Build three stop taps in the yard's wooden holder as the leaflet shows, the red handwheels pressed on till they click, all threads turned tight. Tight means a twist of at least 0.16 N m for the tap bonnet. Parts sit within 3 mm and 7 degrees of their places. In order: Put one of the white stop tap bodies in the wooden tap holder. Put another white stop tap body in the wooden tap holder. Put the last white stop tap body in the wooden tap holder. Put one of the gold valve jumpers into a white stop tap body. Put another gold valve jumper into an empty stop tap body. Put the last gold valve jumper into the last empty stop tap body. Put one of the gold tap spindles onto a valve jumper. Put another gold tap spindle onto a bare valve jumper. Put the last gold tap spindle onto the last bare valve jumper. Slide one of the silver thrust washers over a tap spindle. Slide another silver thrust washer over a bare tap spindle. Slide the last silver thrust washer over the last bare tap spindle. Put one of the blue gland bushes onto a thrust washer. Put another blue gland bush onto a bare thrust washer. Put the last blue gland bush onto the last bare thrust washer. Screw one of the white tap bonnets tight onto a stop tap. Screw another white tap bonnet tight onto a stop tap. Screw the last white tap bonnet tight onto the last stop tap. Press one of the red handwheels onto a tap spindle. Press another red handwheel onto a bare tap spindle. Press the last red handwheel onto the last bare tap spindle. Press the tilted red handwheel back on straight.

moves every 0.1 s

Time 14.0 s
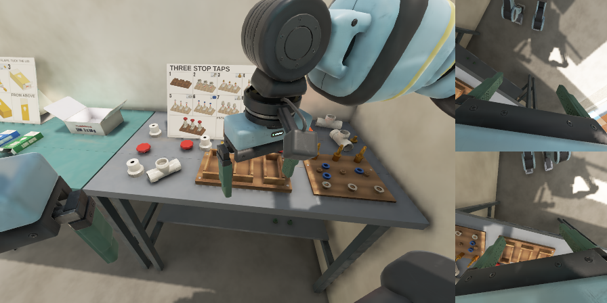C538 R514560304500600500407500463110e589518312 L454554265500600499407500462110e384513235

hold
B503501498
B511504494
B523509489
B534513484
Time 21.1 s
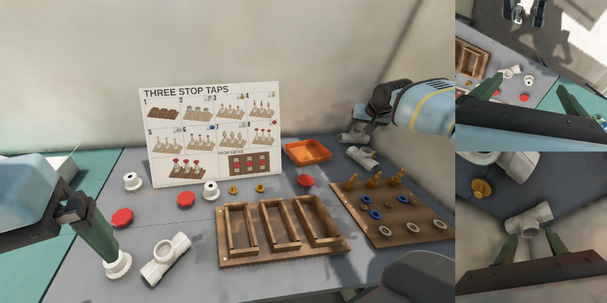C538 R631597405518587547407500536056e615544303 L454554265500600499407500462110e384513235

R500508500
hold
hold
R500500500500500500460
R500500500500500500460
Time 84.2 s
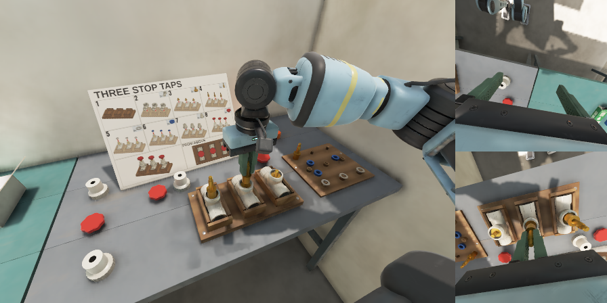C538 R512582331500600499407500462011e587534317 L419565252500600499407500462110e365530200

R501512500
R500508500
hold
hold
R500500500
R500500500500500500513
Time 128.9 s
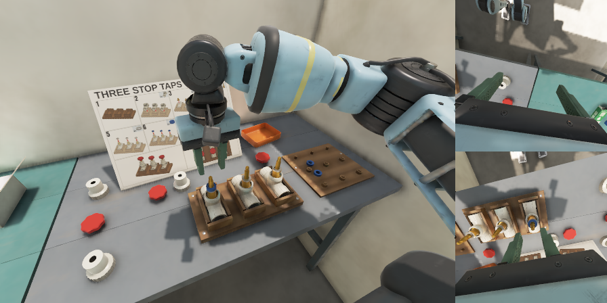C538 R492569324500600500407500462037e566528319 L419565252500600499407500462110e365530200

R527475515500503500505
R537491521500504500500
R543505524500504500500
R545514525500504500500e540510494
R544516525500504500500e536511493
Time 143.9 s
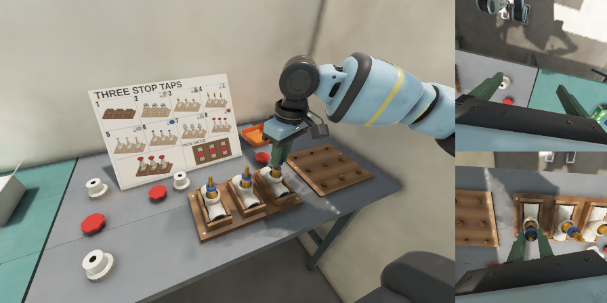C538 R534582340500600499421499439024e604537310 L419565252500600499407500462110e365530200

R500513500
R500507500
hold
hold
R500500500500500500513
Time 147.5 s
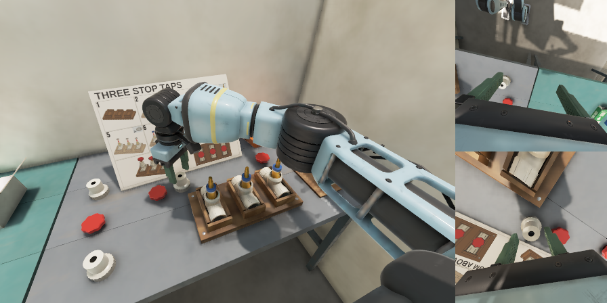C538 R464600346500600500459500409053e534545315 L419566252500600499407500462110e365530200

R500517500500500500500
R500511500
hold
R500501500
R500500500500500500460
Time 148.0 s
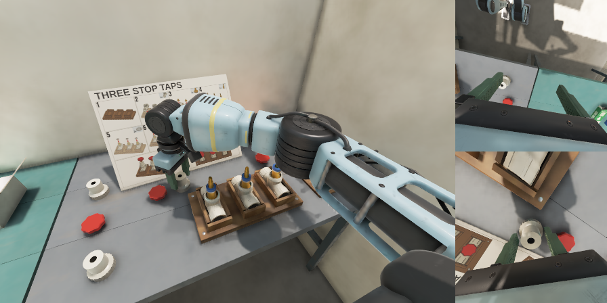C538 R464605346500600500460500409053e534548315 L419566252500600499407500462110e365530200

R500500500500500500460
R500500500500500500460
R500500500500500500462
hold
hold
R504487500
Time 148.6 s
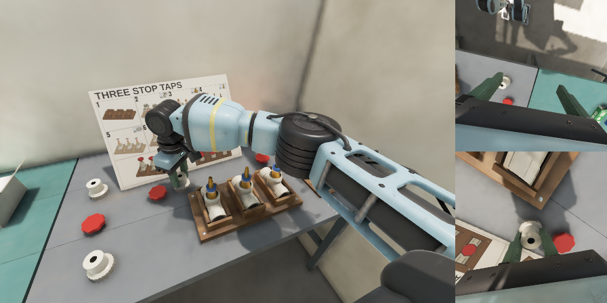C538 R464605346500600500459500409035e534548315 L419566252500600499407500462110e365530200

R510475499e513484505
R524470499e528481509
R538472498e541486511
R545472498e549485509
R546475497499499500500
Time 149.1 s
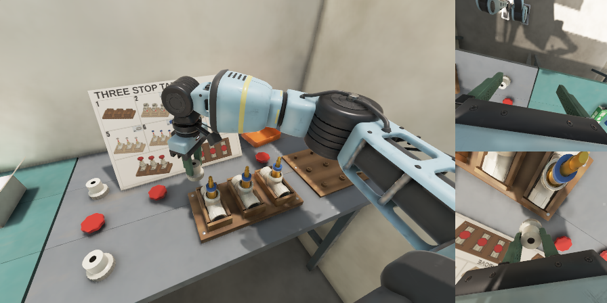C538 R476592345500600501459501409035e551539319 L419565252500600499407500462110e365530200

R546474498
R547476498
R546475498
R546475497500499499500
R547475497e541489492 Le500500500
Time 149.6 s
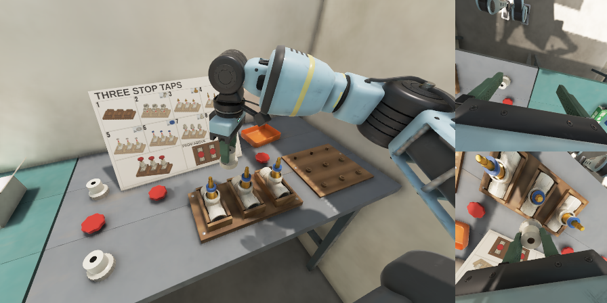C538 R503578344500600501461500408035e575535319 L419566252500600499407500462110e365530200

R547474498e541490490
R547474498499499500500e537491489
R544477498e534492488
R533492498
R521505499
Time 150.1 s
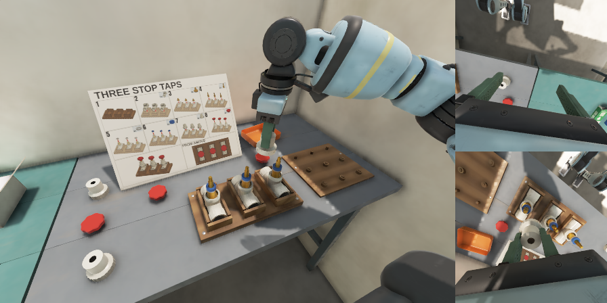C538 R526566342499600500462500408035e594530313 L419565252500600499407500462110e365530200

R510509500
hold
hold
hold
R508500497
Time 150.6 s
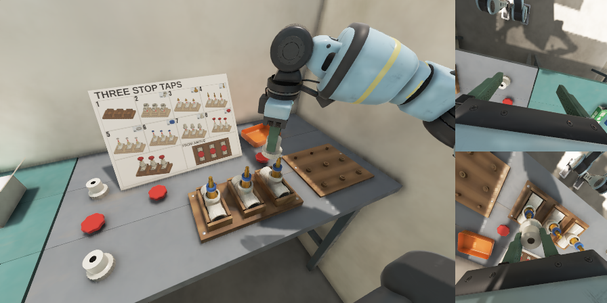C538 R529568342500600500462500408035e597532313 L419566252500600499407500462110e365530200

R516502493
R514511494
R507521497
R502528499499500499500
R500528500
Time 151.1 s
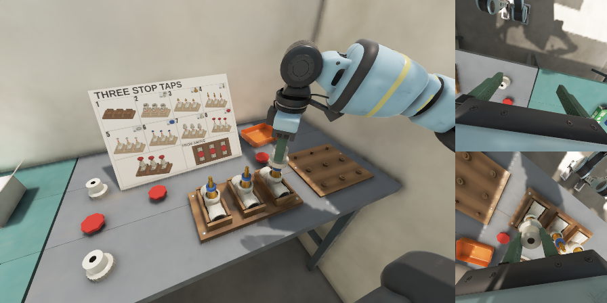C538 R534576340500600500462500408035e602536310 L419566252500600499407500462110e365530200

R501524500500500500500
R501517500
R500511500
R499509500
R500508501
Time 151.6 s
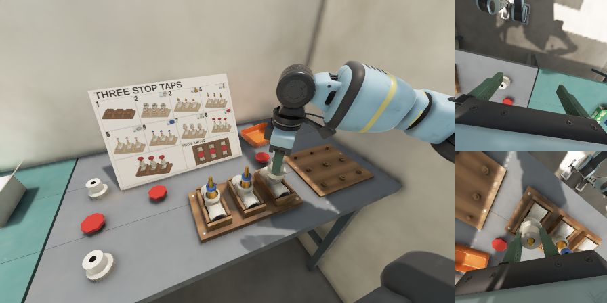C538 R534585340500600500462500408035e603540310 L419566252500600499407500462110e365530200

R500507500
R500504500e502498499
hold
hold
hold
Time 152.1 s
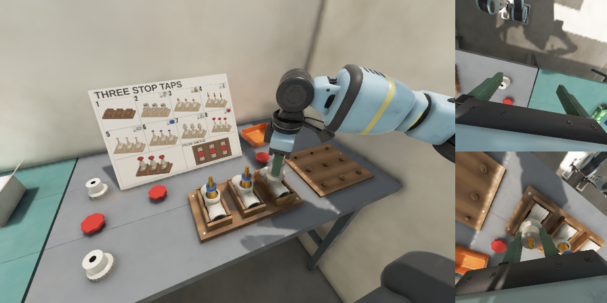C538 R534587340500600500462500408035e604539310 L419565252500600499407500462110e365530200

R500500500500522500500
R500500500500545500500
R500500500499554500500e500498500
R500500500499553500500
R499500500500554500500
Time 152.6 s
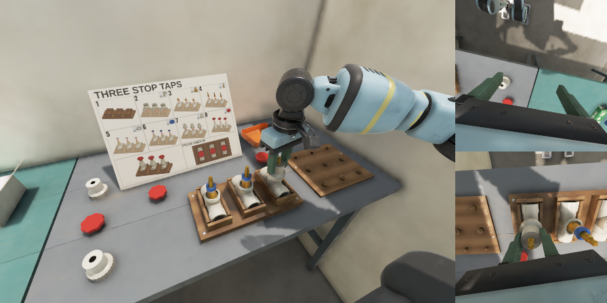C538 R534587340500600499410500456035e604539310 L419565252500600499407500462110e365530200

R499500500500554500500e500498500
R499500500499554501500
R499500500499554501500
R499500500500554501500
R499500500500554501500e502498499
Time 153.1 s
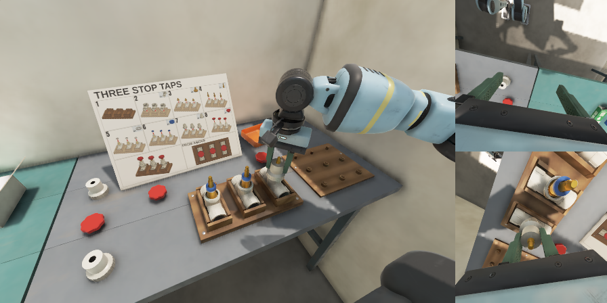C538 R534587340500600499415501552035e604539310 L419565252500600499407500462110e365530200

R499500500500554501500
R499500500500554501500
R499500500500554501500e502496499
R499500500500550501500
R499500500500532501500
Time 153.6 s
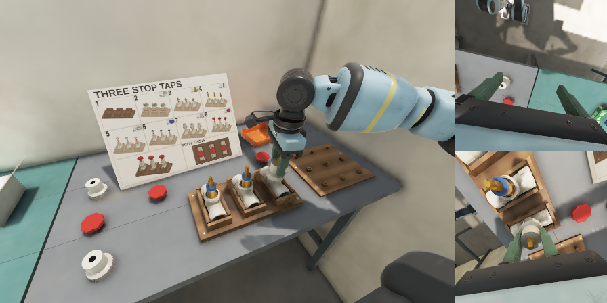C538 R534587340500600499497501600035e604537310 L419565252500600499407500462110e365529200

hold
hold
hold
R499500500500500500511
hold
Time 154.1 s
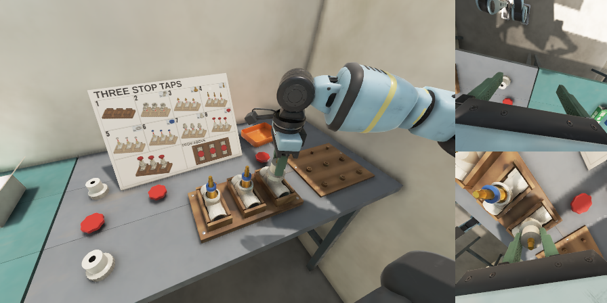C538 R534587340500600499507501600041e604537310 L419565252500600499407500462110e365529200

hold
hold
R500500500500488501500
R500500500500467501500
R500500500500453500500
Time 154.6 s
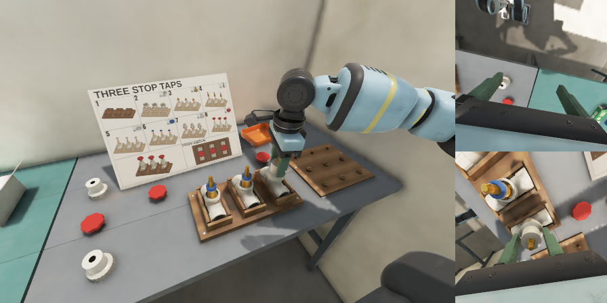C538 R534587340499600499485501599046e604538310 L419565252500600499407500462110e365529200

R500500500500449500500e500499500
R500500500500448500500
R500500500500447500500
R500501500500447500500
R500500500500447500500e500499500
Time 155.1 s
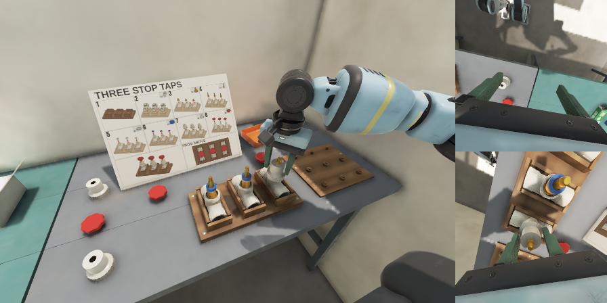C538 R534587340500600499410500543046e604539310 L419566252500600499407500462110e365530200

R500500500500447500500
R500499500500447500500
R500500500500448500500
R500500500501448500500e500500500
R500500500501447500500
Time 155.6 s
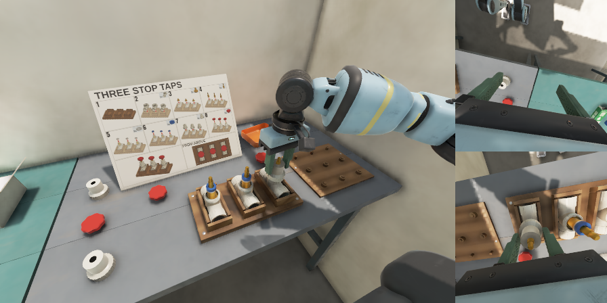C538 R534587340500600499414500449046e604540310 L419566252500600499407500462110e365530200

R500500500500447500500
R500500500500448500500e500499500
R500500501500448500500
R500500500500448500500
R500500500500448500500
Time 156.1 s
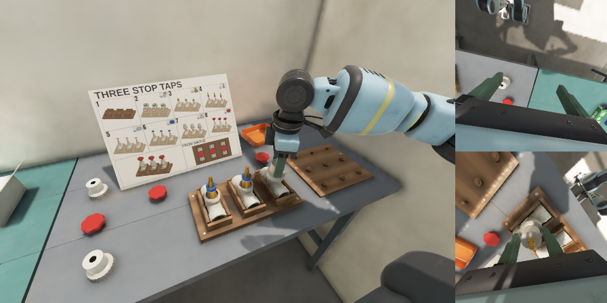C538 R534587340500600500494500400046e604540310 L419566252500600499407500462110e365530200

R500500500500447500500e500500500
R500501500500447500500
R499500500501448500500
R500500500500448500500e500500500
R500499500500447500500
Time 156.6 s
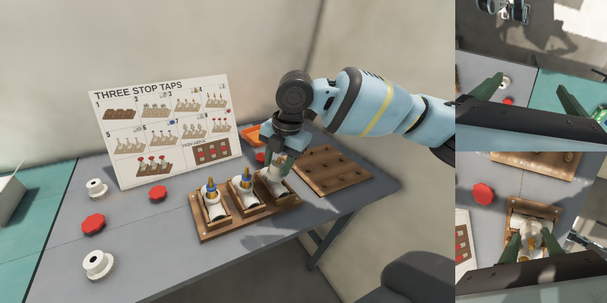C538 R534588340500600500580500440046e604541310 L419566252500600499407500462110e365530200

R500500500500447500500
R500501500500448500500
R500500500500448500500e500498500
R500500500500447500500
R500500500500447501500
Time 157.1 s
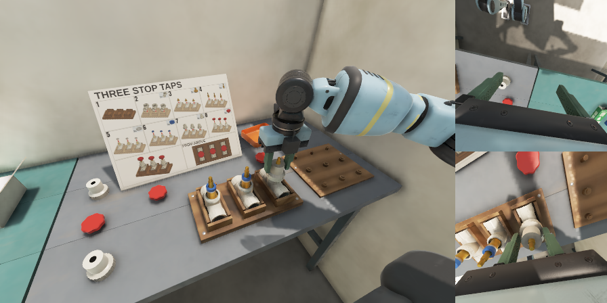C538 R534587340500600499594500533046e604541310 L419566252500600499407500462110e365530200

R500500500500459501500
R500500500500480500500
hold
R500500500
hold
R500500500500500500460
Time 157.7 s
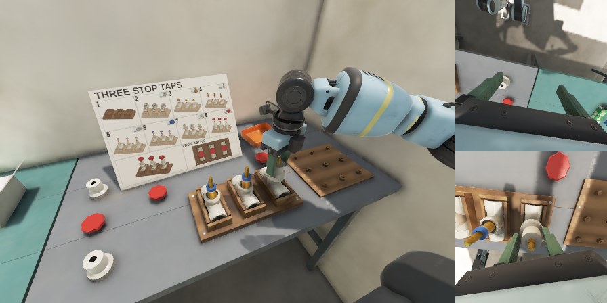C538 R534587340500600499576501565046e604542310 L419566252500600499407500462110e365530200

R500500500500500500460
R500500500500500500460
R500500500500500500465
hold
hold
R500500500500512500500
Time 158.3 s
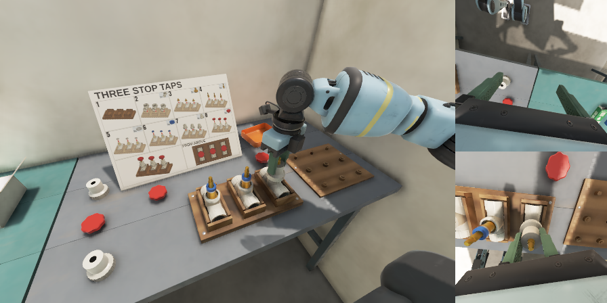C538 R534587340500600499576501565034e604542310 L419566252500600499407500462110e365530200

R500500500500533500500e502497499
R500500500500547500500
R500500500500552500500
R500500500500552500500
R500500500499552500500e500498500
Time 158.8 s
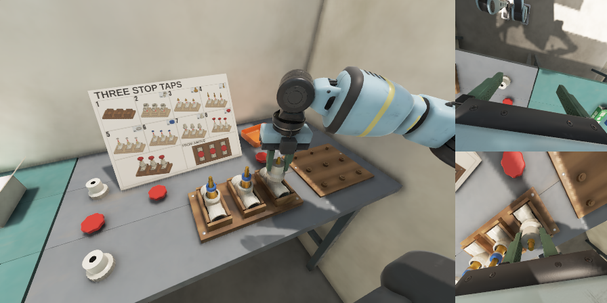C538 R534587340500600500600500490034e604541310 L419565252500600499407500462110e365530200

R500500500499553500500
R499500499499553500500
R499500499499553500500e500498500
R499500499499552500500
R499500499499553500500
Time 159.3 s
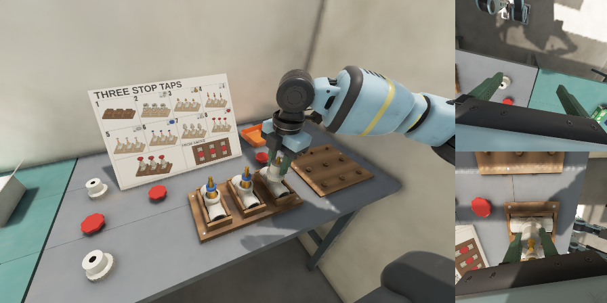C538 R534587340500600500547500412034e604540310 L419565252500600499407500462110e365530200

R499500500499552500500e500498500
R499500500499552501500
R499500500500552501500
R499500500500552501500e500499500
R499500500500553501500
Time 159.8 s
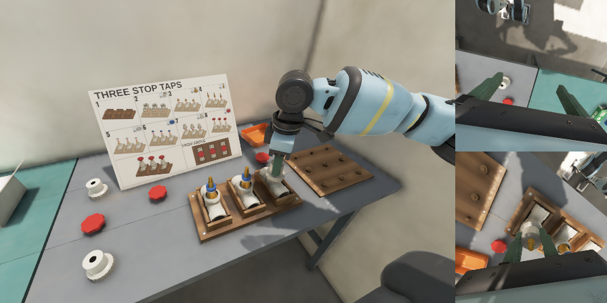C538 R534587340501600500453500412034e604540310 L419566252500600499407500462110e365530200

R498500500500553501500
R498500500500552501500e500498500
R499500500500552501500
R499500501500552501500
R499500501500553501500e502499499
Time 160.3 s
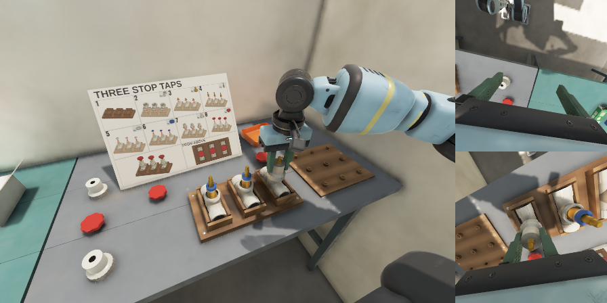C538 R534587340501600499401501490034e604539310 L419565252500600499407500462110e365529200

R499500501500552501500
R499500501501553501500
R499500501501553501500e501496499
R499500501501553501500
R499500501501553501500
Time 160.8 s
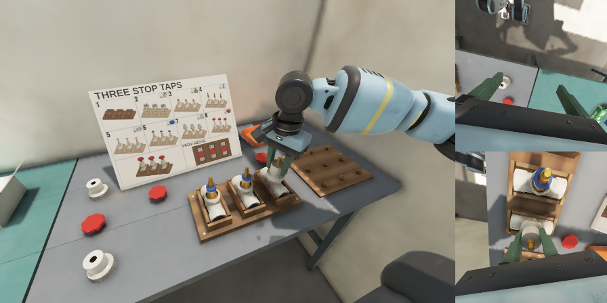C538 R534588340500600499436501577034e604539310 L419566252500600499407500462110e365530200

R499500501501553500500
R499500501501552500500e500497500
R500500501501541501500
R500500501501520501500
hold
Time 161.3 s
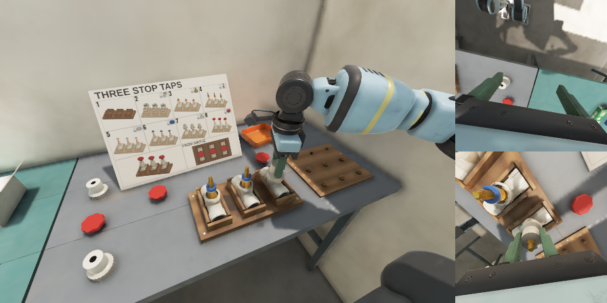C538 R534588340500600499507501600034e604538310 L419566252500600499407500462110e365530200

hold
R500500500501500500512
hold
hold
hold
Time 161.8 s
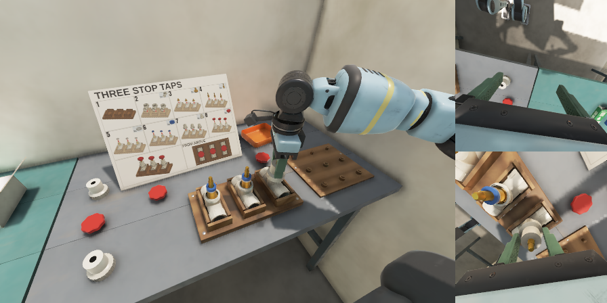C538 R534588340500600500508500600046e604538310 L419566252500600499407500462110e365530200

R500500500500496500500
R500500500500478500500
R500500500500459500500
R500500500500450500500e500499500
R500500500500447500500
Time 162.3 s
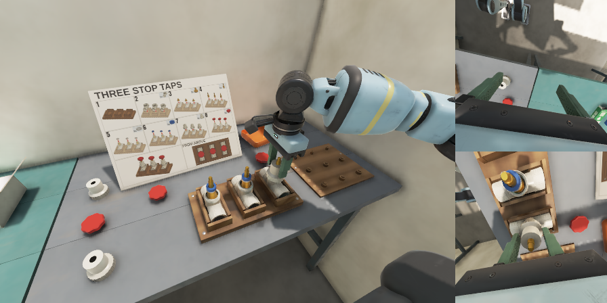C538 R534588340500600500458500591046e604538310 L419566252500600499407500462110e365530200

R500500500500447500500
R500500500500448500500
R500500500500448500500e500499500
R500500500500448500500
R500500500500448500500
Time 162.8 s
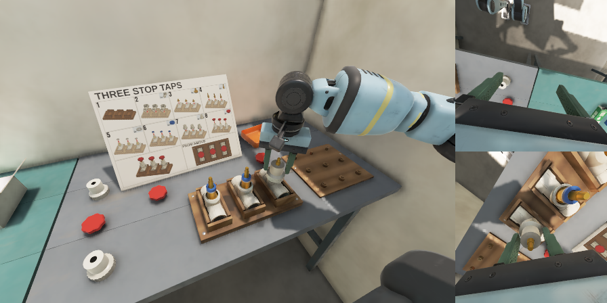C538 R534588340500600500401500515046e604539310 L419566252500600499407500462110e365530200

R500501500500448500500
R500500500500447500500
R500500500500448500500e498499501
R500500500500447500500
R500499500500447500500
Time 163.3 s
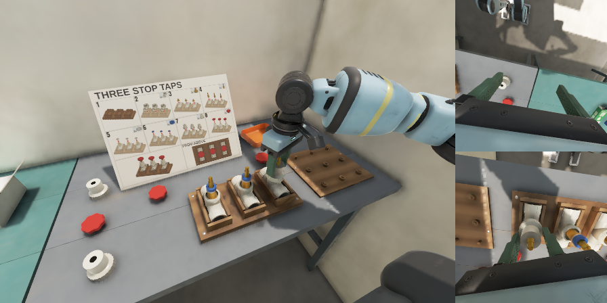C538 R534588340500600499432499426046e604540310 L419566252500600499407500462110e365530200

R500500500500448500500e500499500
R500500500500448500500
R500500500501447500500
R500500500501447500500
R500500500500448500500e500501500
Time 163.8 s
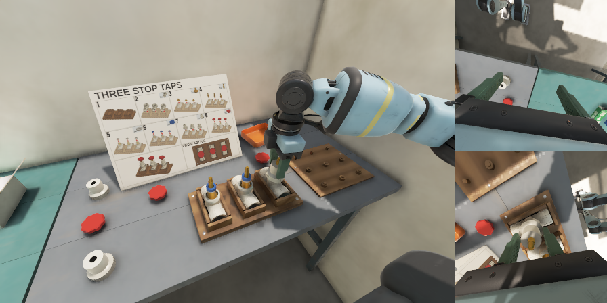C538 R534588340500600500523500403046e604541310 L419566252500600499407500462110e365530200

R500500500500448500500
R500500500500448500500
R500501500500448500500e500498500
R500500500500447500500
R500499500501447500500
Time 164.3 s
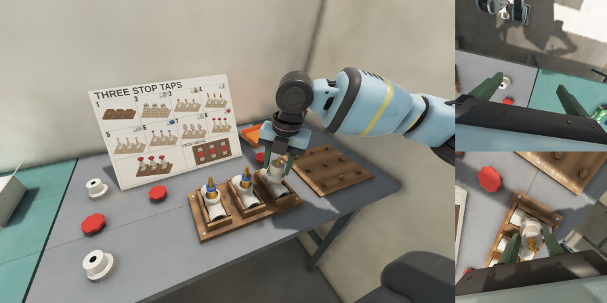C538 R534588340500600500594500465046e604541310 L419566252500600499407500462110e365530200

R500500500500447500500
R500500500500448500500
R500500500500448500500e500499500
R500500500500451500500
R500500500500470500500
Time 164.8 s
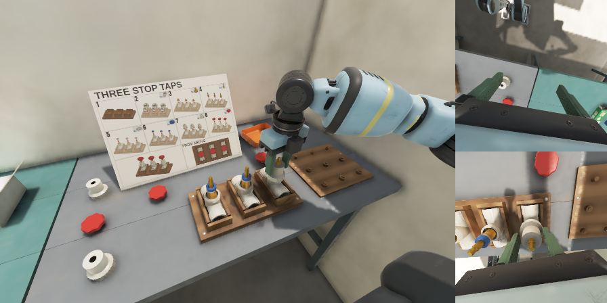C538 R534588340500600500587500550046e604541310 L419566252500600499407500462110e365530200

R500501500500489500500
hold
R500500500
R500500500500500500460
R500500500500500500460
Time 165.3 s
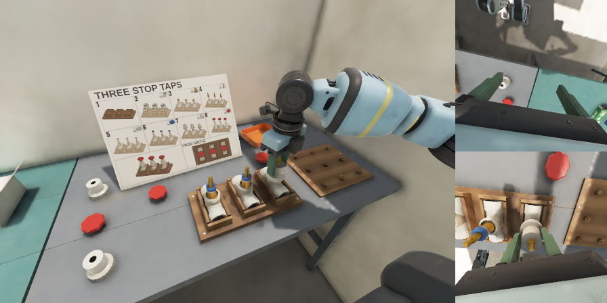C538 R534588340500600500576500565036e604542310 L419566252500600499407500462110e365530200

R500500500500500500460
hold
R500500500500504500500
R500500500500522500500
R500500500500541500500e500499500
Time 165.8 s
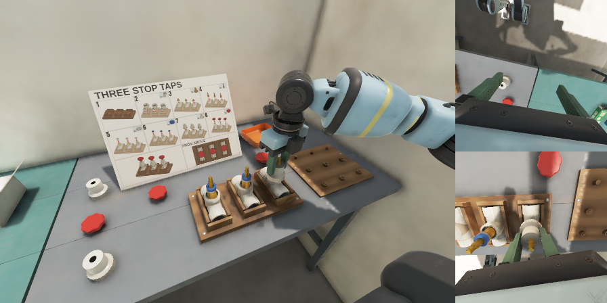C538 R534588340500600500589500546035e604542310 L419566252500600499407500462110e365530200

R500500500500550500500
R500500500500552500500e500498500
R500500500500553500500
R500500500500553500500
R499500500499553500500e500497500
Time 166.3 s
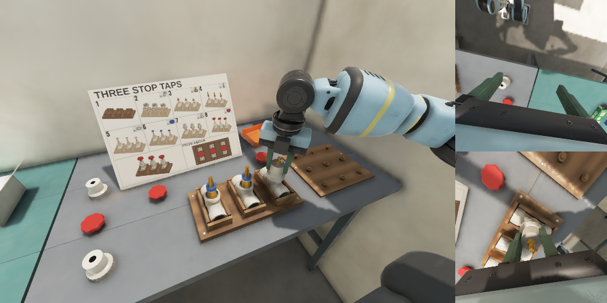C538 R534588340500600500588500453035e604541310 L419565252500600499407500462110e365530200

R499500500499552500500
R499500500499552500500
R499500499500552501500
R499500499500553501500e502499499
R499500500500553501500
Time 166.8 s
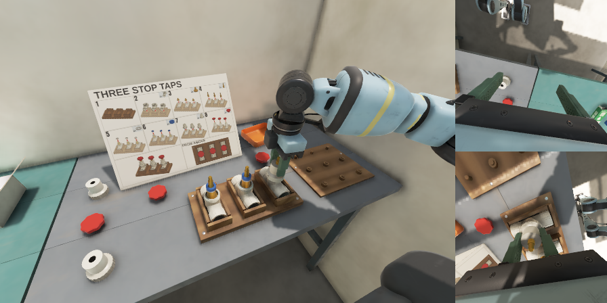C538 R534588340501600500510500400035e604540310 L419565252500600499407500462110e365529200

R499500500499552501500e500498500
R499500500499552501500
R499500500500552501500
R499500500500553501500e499496500
R499500500500553501500
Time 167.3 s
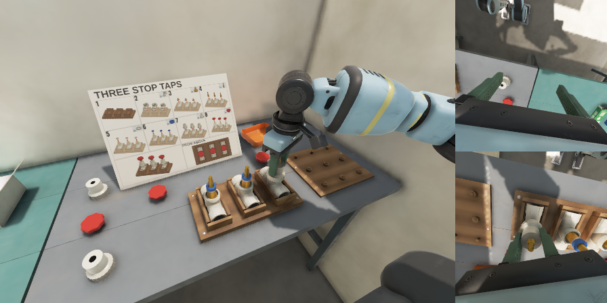C538 R534588340501600500423500436035e604540310 L419565252500600499407500462110e365530200

R499500501499553501500
R499500501500552501500
R499500501500552501500e500499500
R499500501500553501500
R499500501500553501500
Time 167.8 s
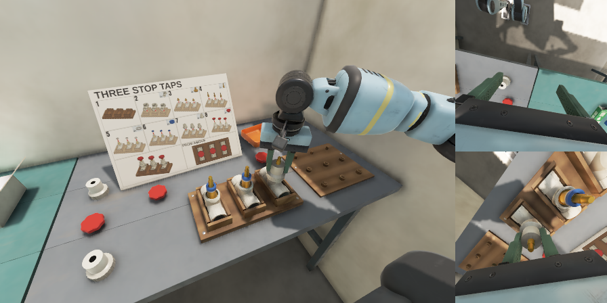C538 R534588340500600499404501529035e604539310 L419565252500600499407500462110e365530200

R499500501500552500500e502498499
R499500501500552500500
R499500501501553500500
R499500501501553500500e502498499
R500500501501553501500
